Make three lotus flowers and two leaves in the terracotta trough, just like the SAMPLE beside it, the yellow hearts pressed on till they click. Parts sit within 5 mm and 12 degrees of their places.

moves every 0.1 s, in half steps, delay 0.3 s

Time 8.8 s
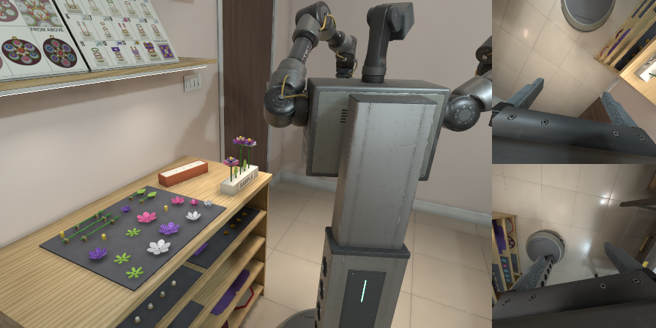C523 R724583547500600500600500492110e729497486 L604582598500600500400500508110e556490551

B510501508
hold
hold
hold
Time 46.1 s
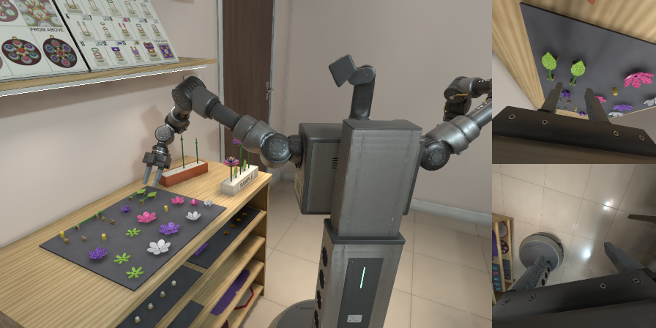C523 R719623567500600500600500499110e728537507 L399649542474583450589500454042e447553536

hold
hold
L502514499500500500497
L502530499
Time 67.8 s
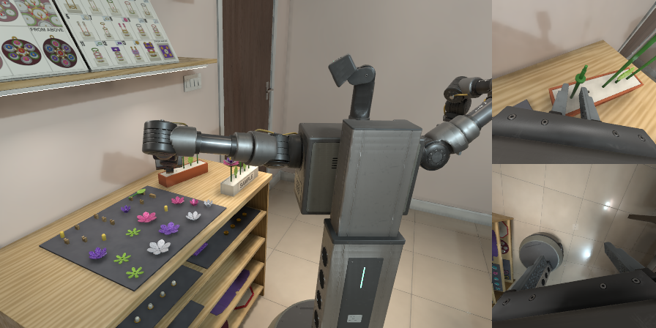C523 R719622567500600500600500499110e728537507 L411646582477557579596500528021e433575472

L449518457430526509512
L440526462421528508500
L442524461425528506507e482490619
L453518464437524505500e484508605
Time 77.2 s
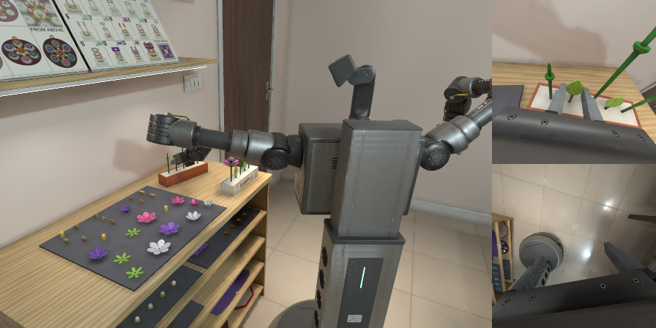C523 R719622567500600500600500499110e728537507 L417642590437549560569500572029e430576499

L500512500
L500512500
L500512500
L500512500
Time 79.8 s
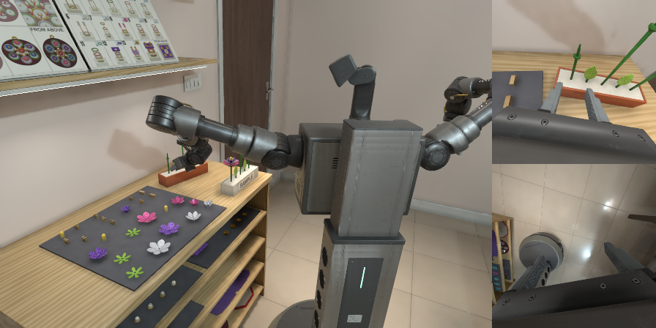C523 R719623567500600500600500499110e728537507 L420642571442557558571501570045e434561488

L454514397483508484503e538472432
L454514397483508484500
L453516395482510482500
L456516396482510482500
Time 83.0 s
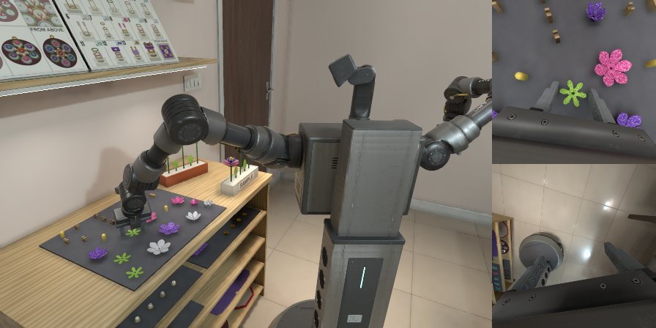C523 R719622567500600500600500499110e728537507 L399663480476588541586500550055e457553442

L500500500500500500497
hold
L500496500500500500497
L500478500
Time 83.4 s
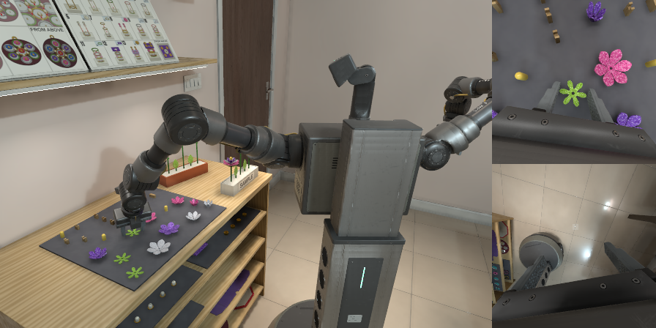C523 R719622567500600500600500499110e728537507 L399663480476588541587500550050e457553442

L499456504
L502444533503498497497e517468507
L502444566509496495500e508474512
L501460598514496491500
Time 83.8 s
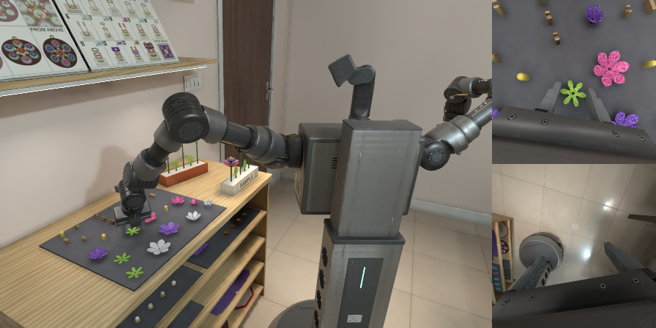C523 R719622567500600500600500499110e728537507 L399660480476588541587500550048e458552442

L499478613516494491500
L500490621516494491497
L500492621514494491496
L502492621514492491508
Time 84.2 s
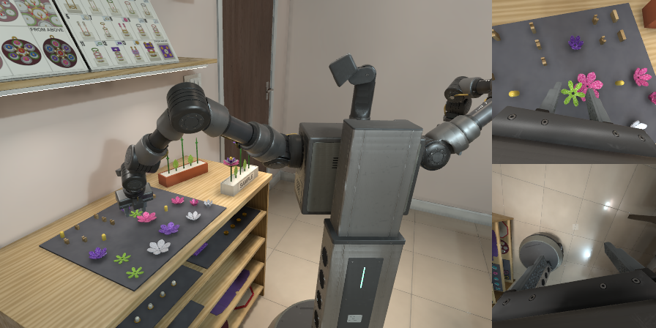C523 R719622567500600500600500499110e728536507 L400650498479586547585492553046e458547446

L503496620512492492508
L505498620508492493500
L509498619505492496500
L518490614501490498508
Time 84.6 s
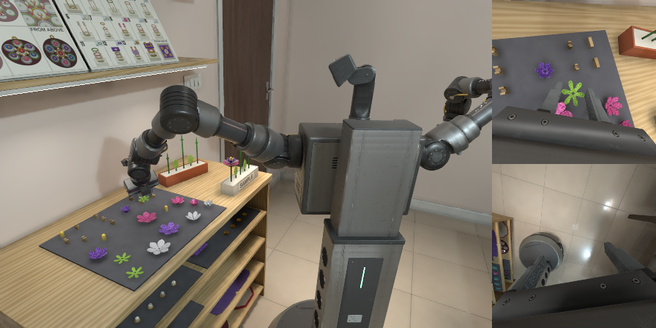C523 R719622567500600500600500499110e728536507 L400649519482583553581483555043e452549452

L527476609498490499500
L538460597490490503500
L545446586487490506500
L552434574483490507500
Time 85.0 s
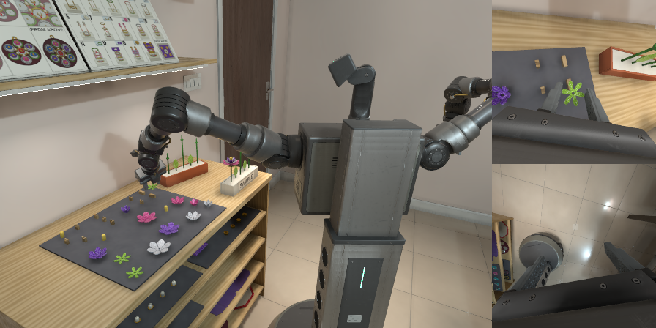C523 R719622567500600500600500499110e728536507 L403647543481582554577479560043e445551463

L556428566483490507500
L554426561482490510500
L549432556484490509500
L531454547487494506500
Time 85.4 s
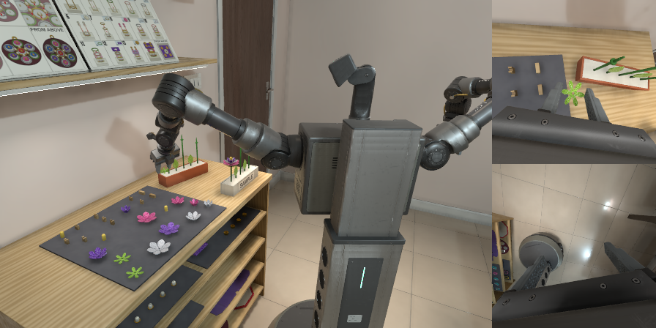C523 R719622567500600500600500499110e728536507 L412636560474586544573488567042e445544477

L514476538492496502500
L500492521
L498498507500500500500
hold
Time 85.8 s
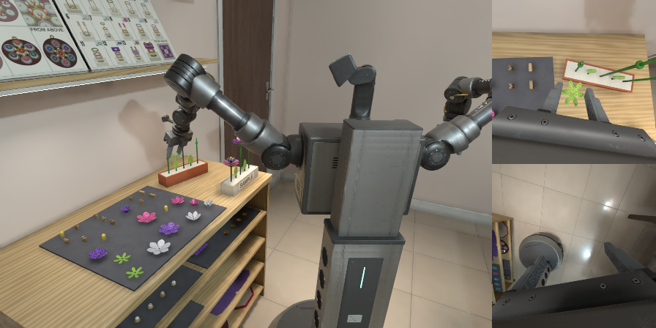C523 R719623567500600500600500499110e728536507 L421625570467588533569500572042e451532493

hold
hold
L486500515
L469502528
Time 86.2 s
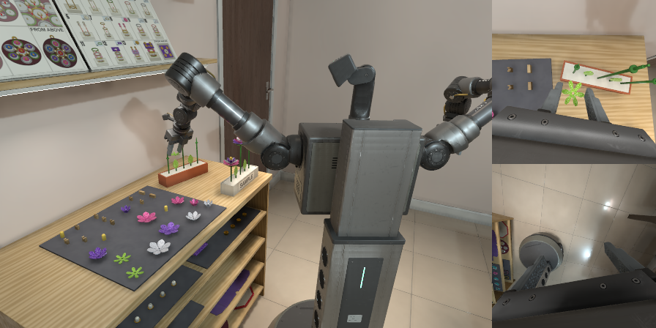C523 R719622567500600500600500499110e728536507 L420624572466589532569500572042e451531496

L457504538
L456504541
L464502534
L476502524
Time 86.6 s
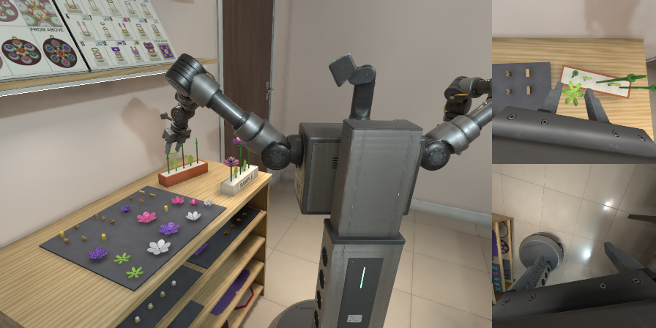C523 R719622567500600500600500498110e728536507 L417624576467589532569500572042e450532499

L487504512
L493506504
L498508501
L500508500
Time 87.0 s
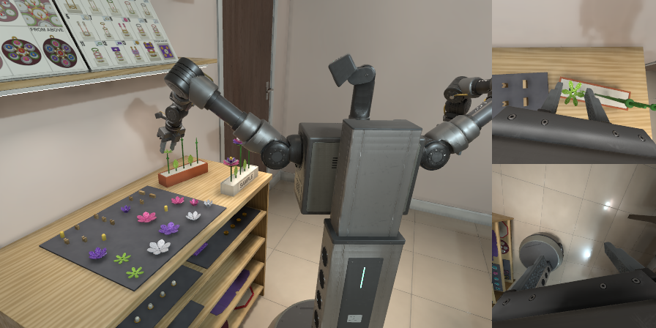C523 R719622567500600500600500499110e728536507 L410625582467589532569500572042e448535505

hold
hold
hold
L500504500
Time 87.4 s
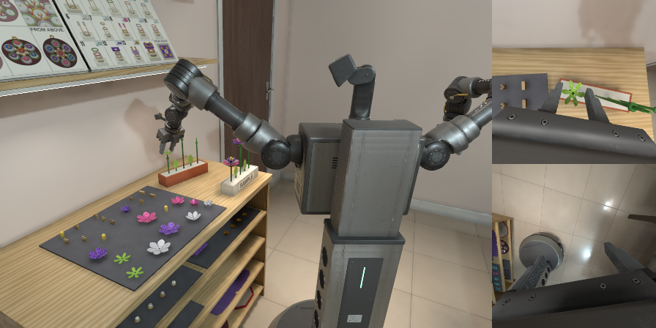C523 R719622567500600500600500499110e728536507 L410626583466589532569500572042e448537506

L500508500500500500515
hold
hold
hold
L503496497
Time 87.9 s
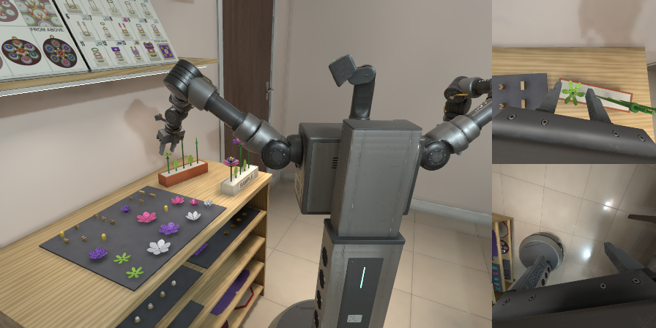C523 R719622567500600500600500499110e728536507 L410628583467589532569500572053e447537506

L512488486
L524480470
L524488440
L515504414500498500507e509488426
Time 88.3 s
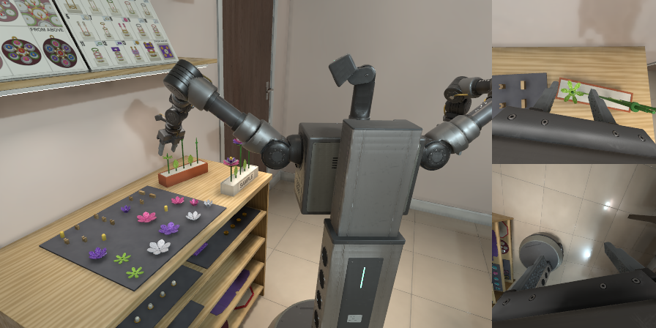C523 R719622567500600500600500499110e728536507 L411627582467589532569500572057e448536505

L500524398500496500500e504500419
L488536393500496500513
L485542391500496500500
L487542391500494500505
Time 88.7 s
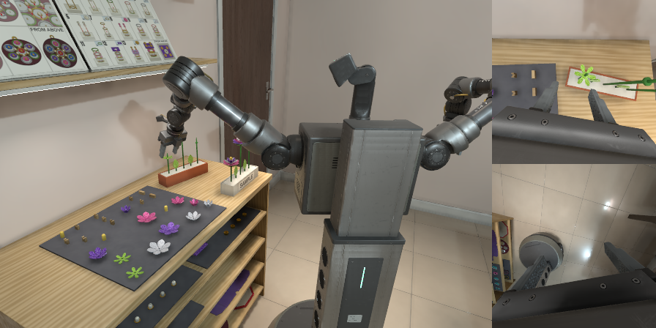C523 R719622567500600500600500499110e728536507 L414626569466588532569500573058e449534495

L487540391
L487540391498496501506
L487540391498494501500
L487540389
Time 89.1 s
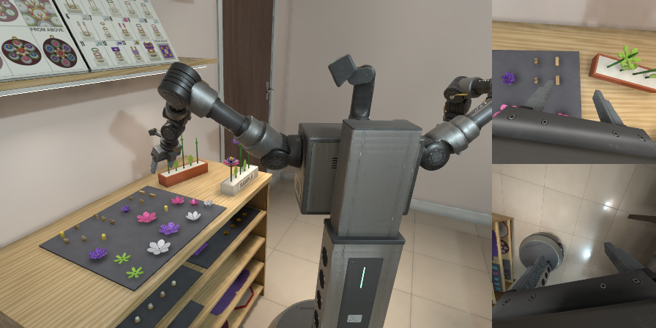C523 R719622567500600500600500499110e728537507 L411635546465588531566500575075e450537478

L487538389500496500500
L487538389499494498500
L489536395
L488534405498496501503
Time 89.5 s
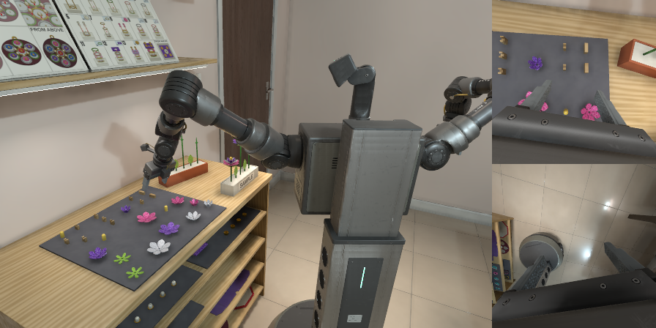C523 R719622567500600500600500499110e728537507 L408643524464588530564500577081e453540462

L493534435
L496532466
L498522488
L499508498
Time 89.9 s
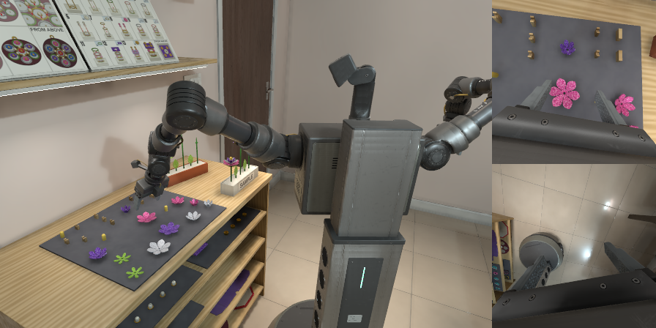C523 R719622567500600500600500499110e728537507 L406650503463588529561500579081e458545448

hold
hold
hold
hold
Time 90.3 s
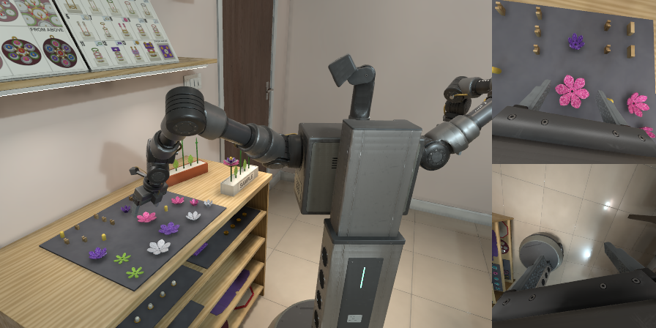C523 R719622567500600500600500499110e728537507 L405654501463588528561500579084e458548445

hold
L500520500
L500538500
L500544500
L500538500
